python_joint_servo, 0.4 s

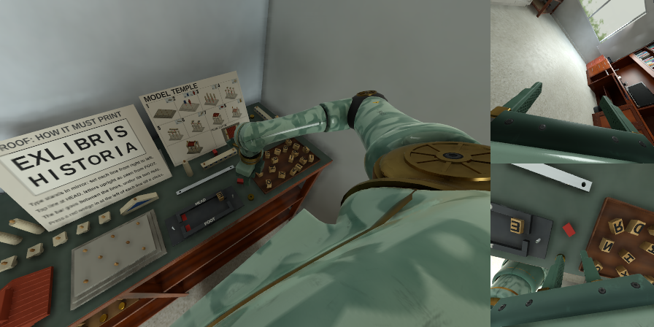R joints 68 60 -87 119 96 -94 65, 379 -269 868, -1 0 -100, 41 -91 0, 32. L joints -8 -1 17 53 13 -133 66, -32 376 626, -91 34 -25, 11 75 65, 110. Torso joints 350. Base. Head -38 51. Camera 121 -47 1381, 49 -39 -78, -62 -79 0
right.servo_j([1.184, 1.052, -1.512, 2.070, 1.672, -1.641, 1.126])
right.gripper.move(0.032)
left.servo_j([-0.141, -0.011, 0.291, 0.920, 0.228, -2.323, 1.151])
left.gripper.move(0.110)
torso.move(0.350)
base.move(0.000, 0.000, 0.000)
head.move(-0.663, 0.893)

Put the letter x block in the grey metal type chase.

right.servo_j([1.139, 1.270, -1.492, 2.085, 1.661, -1.523, 1.584])
left.servo_j([-0.142, -0.011, 0.291, 0.921, 0.228, -2.323, 1.151])
